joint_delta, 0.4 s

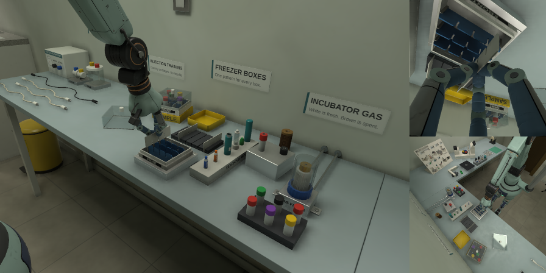R joints -4 16 123 -5 14 -84, 455 29 101, 32 1 -95, -4 100 0, 0, tips 0 -7 146, 5 4 145, -4 4 145. Torso joints 247. Base. Camera -2 -529 469, 68 56 -47, 65 -76 4

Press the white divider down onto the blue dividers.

R510512479569526429545t500532475i466479464m534479462 B500500500
